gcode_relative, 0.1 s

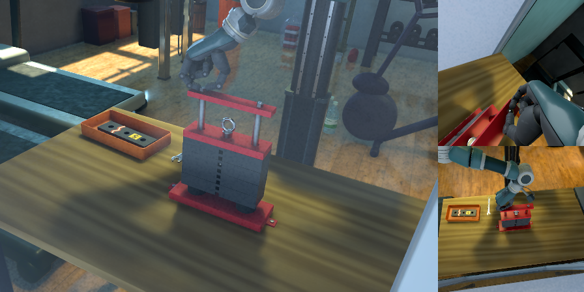R 476 -115 1077, -1 0 -100, 29 -96 0, 2, tips 17 34 106, 19 58 108, 6 44 64, -10 41 57, -22 41 52. Base. Camera 1184 241 1395, -80 -35 -49, -44 90 7

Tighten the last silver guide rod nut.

G91 G1 X0.0 Y0.0 Z0.0 A0.0 B-0.1 C-12.6 S0.0
M100 (little) -0.4 1.0 -1.1
